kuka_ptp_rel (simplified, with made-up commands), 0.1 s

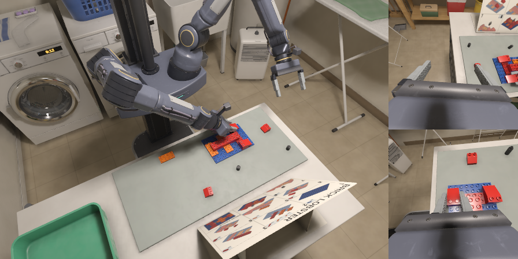R joints -8 68 24 97 16 9 91, 427 180 896, 1 72 -70, 100 -1 0, 30. L joints 27 20 -25 113 84 39 46, 458 451 1002, 75 -14 -64, -18 -98 0, 110. Torso joints 578. Base. Camera 909 -254 1748, -52 27 -81, 49 87 -2

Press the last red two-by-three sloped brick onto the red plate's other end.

R: GRIP(45.3)
